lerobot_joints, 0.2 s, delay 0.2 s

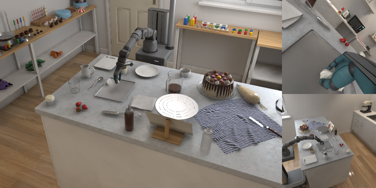R joints 0 61 -2 45 -8 39 16, 719 -11 49, 0 0 -100, 98 -19 0, 13, tips 13 21 104, 13 57 105, 6 37 54. Torso joints 576. Base. Camera 2302 820 1162, -76 -31 -57, -38 92 1
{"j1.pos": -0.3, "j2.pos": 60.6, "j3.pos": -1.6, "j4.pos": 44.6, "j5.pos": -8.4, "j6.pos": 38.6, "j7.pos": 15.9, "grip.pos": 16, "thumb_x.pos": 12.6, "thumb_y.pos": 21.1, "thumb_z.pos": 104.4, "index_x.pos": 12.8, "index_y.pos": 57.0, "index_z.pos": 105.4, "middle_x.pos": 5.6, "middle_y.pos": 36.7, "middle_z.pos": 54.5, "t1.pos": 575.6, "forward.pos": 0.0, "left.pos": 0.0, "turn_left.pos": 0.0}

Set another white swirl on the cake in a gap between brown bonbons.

{"j1.pos": -1.6, "j2.pos": 42.9, "j3.pos": 2.2, "j4.pos": 58.2, "j5.pos": -7.6, "j6.pos": 42.1, "j7.pos": 9.9, "grip.pos": 0, "thumb_x.pos": 13.8, "thumb_y.pos": 29.6, "thumb_z.pos": 102.8, "index_x.pos": 13.7, "index_y.pos": 49.4, "index_z.pos": 103.6, "middle_x.pos": 5.6, "middle_y.pos": 36.7, "middle_z.pos": 54.3, "t1.pos": 575.6, "forward.pos": 0.0, "left.pos": 0.1, "turn_left.pos": 0.0}
